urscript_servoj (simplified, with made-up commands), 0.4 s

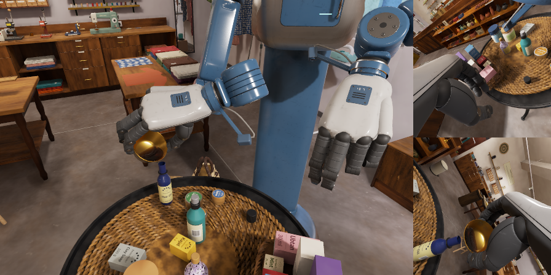R joints 19 10 -22 107 124 115 -144, 647 -372 1197, -21 -57 -79, 59 -72 37, 72, tips 22 16 177, 34 109 178, 10 110 178, -14 61 79, -31 59 72. L joints 96 33 -118 118 40 -58 89, 661 33 1199, 0 0 -100, -95 31 0, 32, tips 21 -40 177, 34 -93 178, 9 -93 177, -14 -57 94, -30 -55 84. Torso joints 708. Camera 1130 -97 1536, -83 -22 -51, -24 97 -2
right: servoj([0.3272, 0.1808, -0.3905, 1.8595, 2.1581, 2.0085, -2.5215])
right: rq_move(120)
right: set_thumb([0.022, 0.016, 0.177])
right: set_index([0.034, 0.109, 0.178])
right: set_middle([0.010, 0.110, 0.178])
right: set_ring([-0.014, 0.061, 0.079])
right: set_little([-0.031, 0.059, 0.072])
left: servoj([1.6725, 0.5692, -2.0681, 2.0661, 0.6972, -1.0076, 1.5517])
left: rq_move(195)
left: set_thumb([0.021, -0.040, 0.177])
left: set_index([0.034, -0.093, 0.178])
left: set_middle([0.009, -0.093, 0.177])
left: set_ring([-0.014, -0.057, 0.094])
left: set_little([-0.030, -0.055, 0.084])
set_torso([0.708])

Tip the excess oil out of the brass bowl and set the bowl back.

right: servoj([0.3304, 0.1803, -0.3933, 1.8538, 2.1555, 2.0108, -2.5268])
right: rq_move(148)
right: set_thumb([0.023, 0.031, 0.176])
right: set_index([0.033, 0.100, 0.177])
right: set_middle([0.009, 0.103, 0.177])
right: set_little([-0.030, 0.059, 0.073])
left: set_ring([-0.014, -0.057, 0.093])
